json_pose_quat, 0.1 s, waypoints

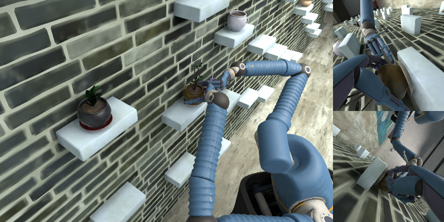R 465 -436 1066, 99 -7 -12, 7 100 3, 0, tips 35 90 107, 30 119 142, 6 30 68, -9 28 62. L 527 -348 1074, 62 -63 -47, 68 73 -7, 116, tips 15 27 139, 23 -111 142, 6 -111 142, -11 -112 137. Camera 782 659 1836, -9 -76 -64, -99 11 1
{"right": {"position": [0.465, -0.436, 1.066], "rotation": [0.662, 0.039, 0.748, -0.012], "gripper": 0.000, "thumb": [0.035, 0.090, 0.107], "index": [0.030, 0.119, 0.142], "middle": [0.006, 0.030, 0.068], "ring": [-0.009, 0.028, 0.062]}, "left": {"position": [0.527, -0.348, 1.074], "rotation": [0.466, 0.299, 0.804, -0.216], "gripper": 0.116, "thumb": [0.015, 0.027, 0.139], "index": [0.023, -0.111, 0.142], "middle": [0.006, -0.111, 0.142], "ring": [-0.011, -0.112, 0.137]}}

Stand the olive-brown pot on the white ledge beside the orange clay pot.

{"right": {"position": [0.466, -0.436, 1.065], "rotation": [0.663, 0.039, 0.748, -0.012], "middle": [0.005, 0.030, 0.068], "ring": [-0.009, 0.028, 0.061]}, "left": {"position": [0.531, -0.352, 1.073], "rotation": [0.465, 0.299, 0.805, -0.215]}}
